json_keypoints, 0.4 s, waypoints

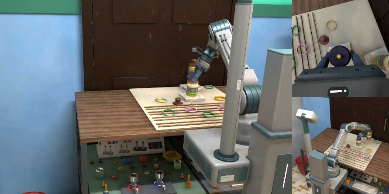R 694 -19 133, 8 49 -87, 99 -16 0, 65. Base. Camera -997 682 599, 92 -23 -31, -23 -97 3
{"arm": {"points": [684.3, -77.9, 236.7, 652.1, -11.8, 132.8, 736.2, -25.3, 133.1]}, "base": [0.0, 0.0, 0.000]}

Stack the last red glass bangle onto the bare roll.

{"arm": {"points": [683.8, -77.5, 235.6, 644.8, -9.9, 131.6, 743.6, -26.6, 131.9]}}
